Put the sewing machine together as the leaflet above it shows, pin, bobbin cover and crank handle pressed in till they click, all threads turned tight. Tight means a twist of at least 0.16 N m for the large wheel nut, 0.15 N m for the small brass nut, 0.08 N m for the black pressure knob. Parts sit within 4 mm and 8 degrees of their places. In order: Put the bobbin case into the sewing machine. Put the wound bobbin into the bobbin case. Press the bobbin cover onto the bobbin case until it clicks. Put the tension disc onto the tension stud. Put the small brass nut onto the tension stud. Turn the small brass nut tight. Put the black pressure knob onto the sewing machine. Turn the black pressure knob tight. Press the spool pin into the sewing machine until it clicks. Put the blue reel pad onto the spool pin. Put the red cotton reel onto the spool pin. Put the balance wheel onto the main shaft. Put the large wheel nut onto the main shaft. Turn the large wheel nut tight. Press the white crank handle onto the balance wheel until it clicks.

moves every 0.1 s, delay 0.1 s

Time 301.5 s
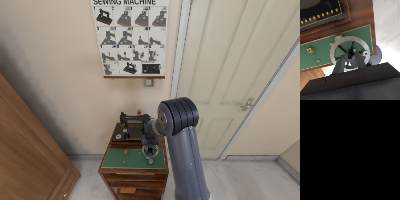C533 R500677356500600500600500500033e518552305 E500532

R517487514497501512500
R525482522497502517500
R529479526497502520500
R531477530499501523500
R530477532501500525500
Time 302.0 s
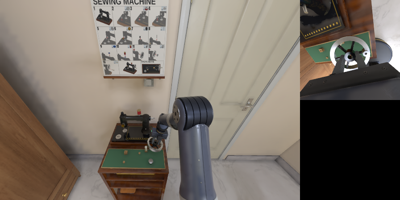C533 R512669368467594496594533497033e534553310 E500532

R526479534502499525500
R521481536503498525500
R515483535503500525500
R511485533502502525500
R507486533501502526500
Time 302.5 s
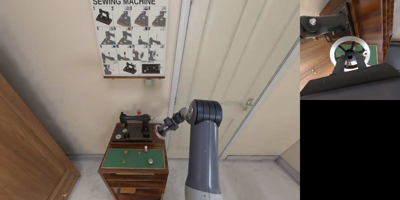C533 R522660387427569499569573500033e550566322 E500532

R505487533500502526500
R502488533500502526500
R501489532500501525500
R499491531500501523500
R499492528500501521500
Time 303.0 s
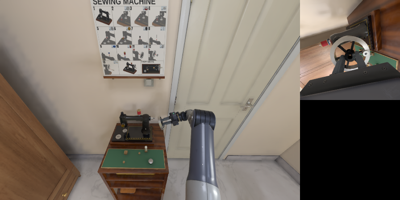C533 R523655405404529501529596499033e559590336 E500532

R498492524501501519500
R498493521501500516500
R498494517500500513500
R499495512500500510500
R500496505500501506500
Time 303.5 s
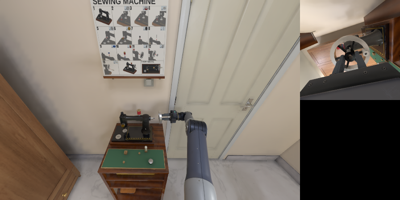C533 R523652416400502501502600500033e560612342 E500532

R500497501
R500497499500500501500
hold
hold
hold
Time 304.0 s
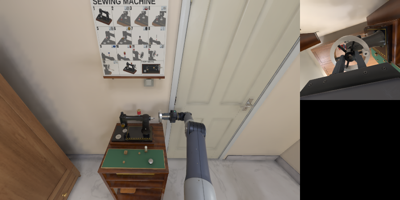C533 R523652416400501502501600500033e560613342 E500532

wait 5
R498498497
R496498496
R496498496
R496499496
R496499496
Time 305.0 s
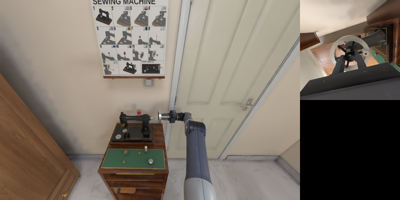C533 R521653415400501502501600500033e560611342 E500532

R495498496500501501500
R495498496
R496498496
R496498496
R496498496
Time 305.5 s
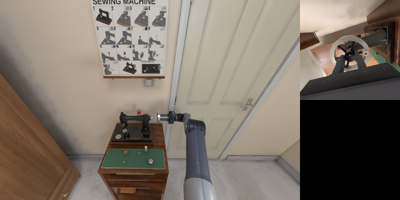C533 R519653413400500503500600499033e559608342 E500532

R496498496
R496498496
R495498496
R495498497
R496498497
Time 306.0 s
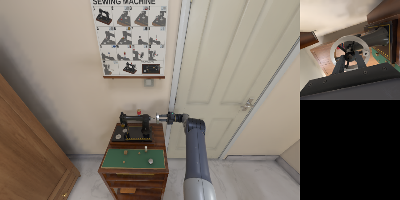C533 R516653412400501503501600499033e557605342 E500532

R495498498500500502500
R495498498
R495498499500500501500
R495497499
R494497499
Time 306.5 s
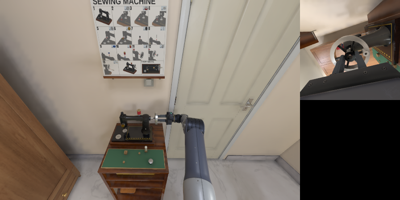C533 R513653412400500503500600499033e556605342 E500532

R495497499
R495498499
R495498499
R495498499
R495497499
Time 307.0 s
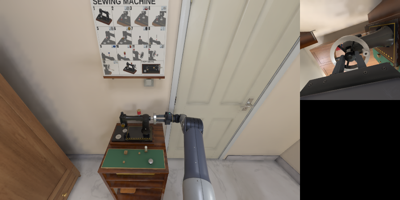C533 R510653412400500503500600499033e554604342 E500532

R495497499
R495497499
R495498498
R495498498
R495498499
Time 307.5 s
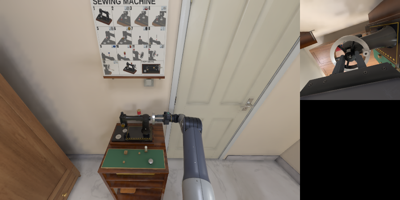C533 R508653412400500503500600499033e553604342 E500532

R495498499
R495498499
R495498499
R495497499
hold
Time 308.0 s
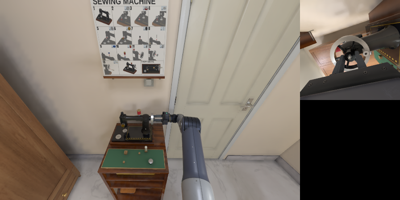C533 R505653412400500503500600499033e551603342 E500532

hold
hold
R499499499500500500510
hold
hold
hold
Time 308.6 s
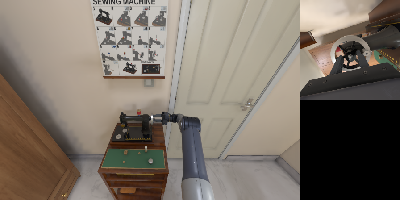C533 R505653412400500503500600499043e551603343 E500532

hold
hold
R512500498
R525501495500500499503
R527504484500500490500
R520506471500500480500
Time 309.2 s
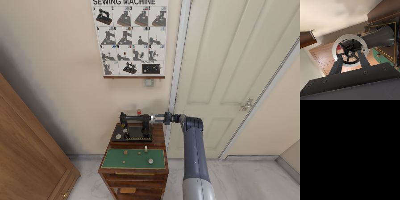C533 R512654409400506503506600499047e555600341 E500532

R515506461500500473500
R512510455500499469500
R508515451500498467500
R504520449500496467500
R497525451501494467500
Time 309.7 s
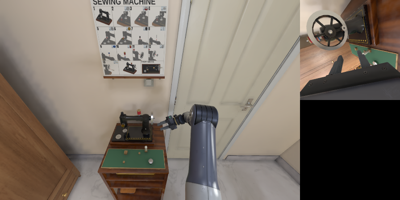C533 R518661386418557501557582500047e552569325 E500532

R490529453502493467500
R485532456503491469500
R482534458504489470500
R479535459505488471500
R478534460505488473500
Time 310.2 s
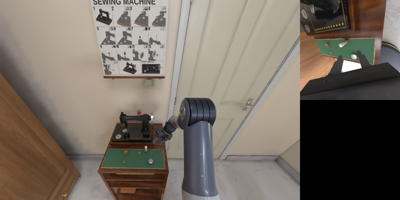C533 R509679363462593495591538517047e533556314 E500532

R481531464505488475500
R485526471505490477500
R489521478505492483500
R491518484503494490500
R495518489501496495500
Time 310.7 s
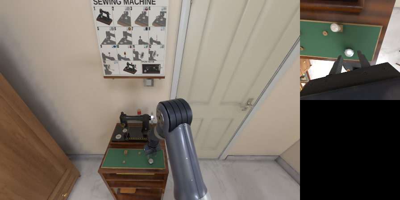C533 R501692349498600500594502535047e515558312 E500532

R497518493
R499511497500499500500
R500503499
hold
hold
hold
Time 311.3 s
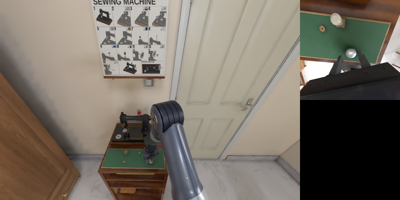C533 R500698347500600500593500537047e512561315 E500532

R502507501500501500500
R503513502
R503514501
R501510500
R501506499
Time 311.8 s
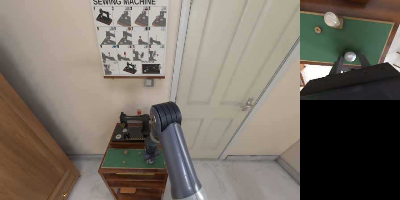C533 R500703347500600500593500536047e512565319 E500532

hold
hold
R500499499500500500480
hold
R501500500
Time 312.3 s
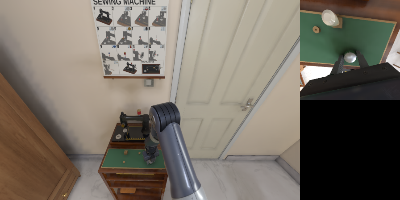C533 R500704347500600500593500536035e511565319 E500532

R501500500
hold
hold
R502487500
R504474503500502501500
R509467510498505507500
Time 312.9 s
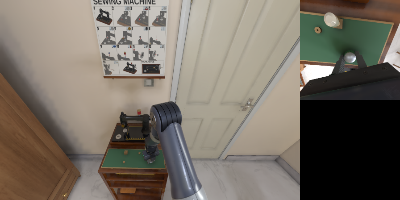C533 R501698348499600500594501535035e513562316 E500532

R515467519496508513500
R521466527496510517500
R524465532496511519500
R526463534496512520500
R525463534496511520500
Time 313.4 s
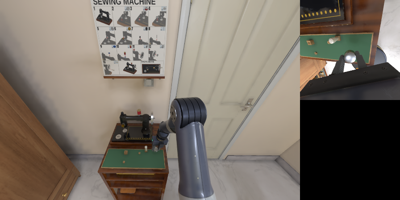C533 R512680363468595496593532516035e533556314 E500532

R522465536497510522500
R519467539497509524500
R515471540498507525500
R509476538499505525500
R505481537499504527500
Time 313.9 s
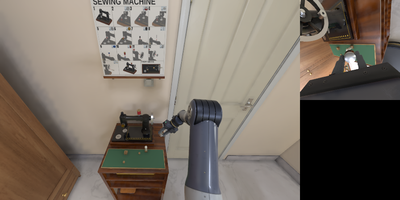C533 R521663384430572499572570501035e549565322 E500532

R502483537499503527500
R500486536500502527500
R498488535501501527500
R497491533500501526500
R496492529500501523500
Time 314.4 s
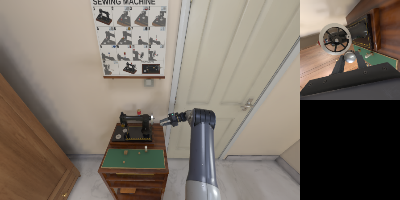C533 R522656403404530501530596500035e558589336 E500532

R496494524500501519500
R497495521500500517500
R497496516500500513500
R497497511500500510500
R498497506500500506500
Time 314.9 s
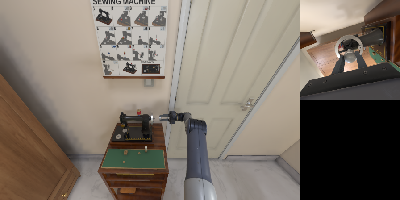C533 R520653414400502502502600500035e559609342 E500532

hold
hold
hold
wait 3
R499499500
hold
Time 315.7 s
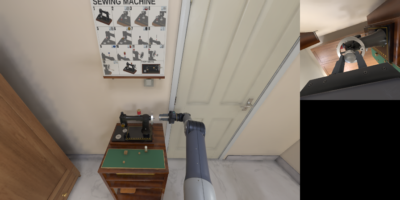C533 R520653415400500502500600500035e559611343 E500532

hold
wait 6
R499499498
R497499497
R496499497
R495499497
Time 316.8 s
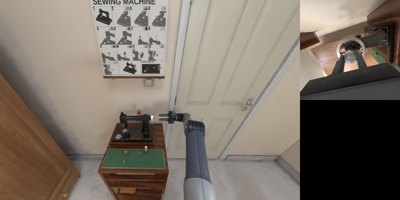C533 R519653414400500502500600500035e559610343 E500532

R495499497500501500500
R495499497
R495499497
R495499497
R495499497
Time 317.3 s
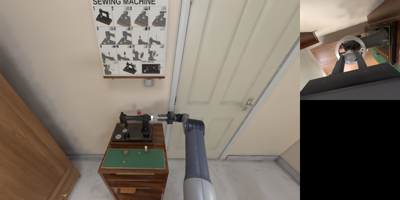C533 R516653413400500503500600500035e557607342 E500532

R495499496
R495499497
R495499497
R495499497
R495499498
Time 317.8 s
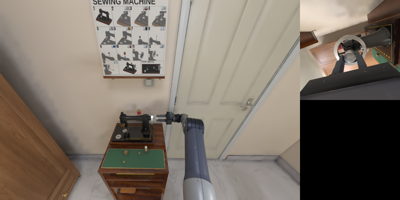C533 R513653412400500503500600500035e556605342 E500532

R495499499
R494499499
R494498499
R495499499
R495499499
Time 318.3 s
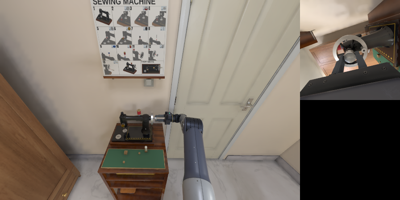C533 R510653412400500503500600500035e554605342 E500532

R495499499
R495499499
hold
hold
R500499499
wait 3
R499499499477500500505
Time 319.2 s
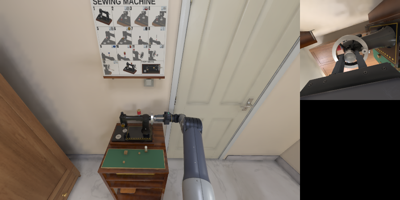C533 R509653412400500502500600500035e553604343 E500532

R499499499453500501500
R499499499444500501500
R499499499443500500500
R499499499444500500500
R499499499444500501500
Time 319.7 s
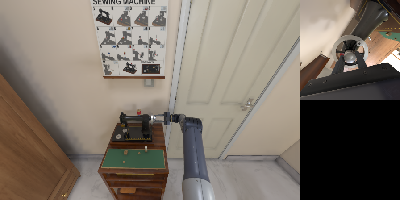C533 R509653412400500502498564423035e553604342 E500532

R499499499444500501500
R499499499444500500500
R499499499443500500500
R499499499444500501500
R499499499444500501500
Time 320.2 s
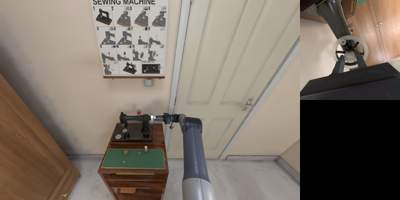C533 R509653412400500502498464407035e553604343 E500532

R499499499444500500500
R499499499443500500500
R499499499444500501500
R499499500443500501500
R499499500447500500500
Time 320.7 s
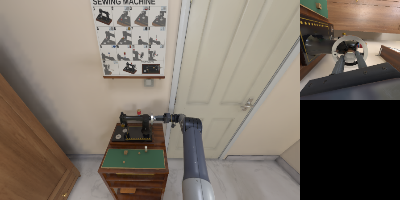C533 R509653412400500502500401486035e553605343 E500532

R499499500466500500500
hold
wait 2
R500499499500500500500
hold
hold
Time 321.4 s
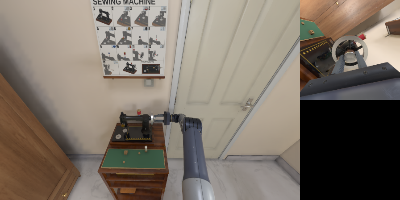C533 R509653412400500501500404527035e553605343 E500532

hold
R500499499501500500510
R500499499501500500508
R500499499500500500500
hold
R500499499509500500500
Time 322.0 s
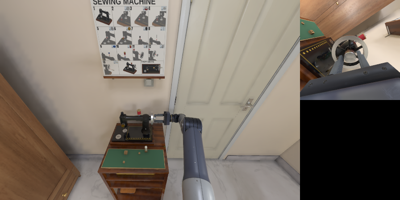C533 R509653412400500501500404526043e553605343 E500532

R501500500532501500500
R501500500552501500500
R501499499558500500500
R500499499559500499500
R500499499559500499500
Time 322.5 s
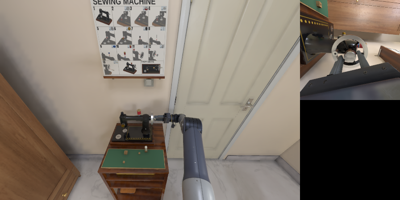C533 R509653412400500502499418443043e553605343 E500532

R500499499559500500500
R500499499559500500500
R500499499559500500500
R500499499559500500500
R500500499559500499500
